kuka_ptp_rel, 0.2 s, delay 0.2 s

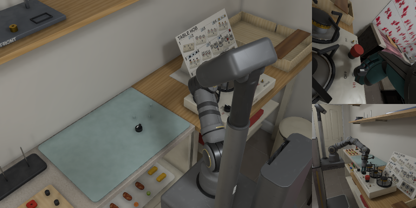R joints 29 58 -53 68 10 53 68, 271 -522 114, 1 -1 -100, -65 -76 0, 26, tips 13 18 104, 18 57 105, 3 56 105. Torso joints 585. Base. Camera -321 689 1159, 53 -53 -66, -73 -69 -3

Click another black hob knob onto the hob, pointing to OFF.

PTP_REL {A1 0.29, A2 0.28, A3 0.20, A4 0.47, A5 0.11, A6 -0.84, A7 -0.10}
GRIP(11.5)
